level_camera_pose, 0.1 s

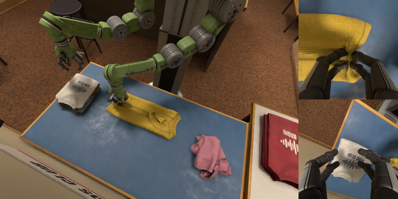R -389 644 608, 0 100 0, 100 0 7, 49, tips 19 -32 147, 18 32 147, -18 33 147, -18 -32 147. L -133 780 470, 0 100 0, -91 0 41, 2, tips 18 11 145, 18 -8 143, -18 -9 144, -18 10 144. Base. Camera 1615, 5 85 53, 100 -6 0
R403661402500600500600500507049t500500500i500500500m500500500r500500500 L467695367500600500409500541002t500500500i500500500m500500500r500500500 B500500500

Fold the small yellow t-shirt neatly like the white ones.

Rt500499500 L468696367500600500409500541000t500478488i500528483m500530482r500469481
